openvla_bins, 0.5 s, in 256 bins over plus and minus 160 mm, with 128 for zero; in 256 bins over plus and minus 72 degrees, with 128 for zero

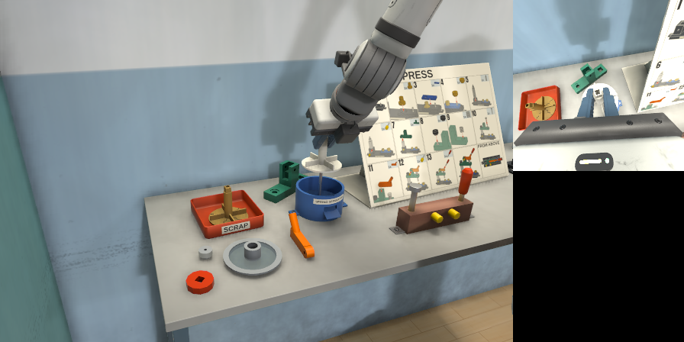R 133 -58 758, -17 40 90, 97 -9 23, 15. Camera 408, 0 -91 -40

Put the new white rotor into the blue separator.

128 134 131 128 128 128 23
